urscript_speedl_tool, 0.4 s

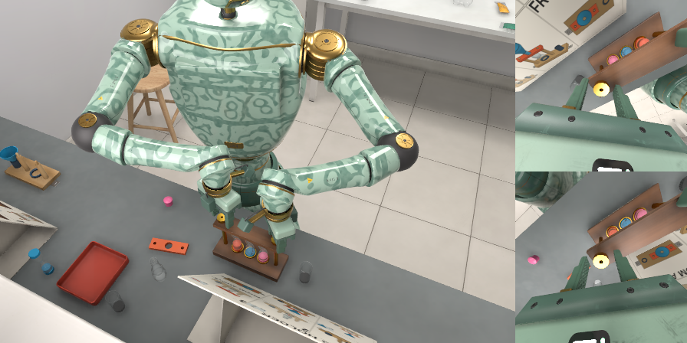R -110 853 590, -1 100 -1, 71 0 -71, 46. L 30 853 522, 0 100 0, -33 0 95, 46. Base. Camera 1002, -2 75 66, 100 2 0

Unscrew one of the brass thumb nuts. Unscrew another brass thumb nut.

speedl(in_tool([-0.002, 0.002, -0.001, -0.02, 0.01, 2.22]), a=5) # right
rq_move(149) # right
speedl(in_tool([-0.001, 0.002, 0.000, 0.00, 0.00, 2.20]), a=5) # left
rq_move(149) # left
set_base([0.000, 0.000, 0.000])
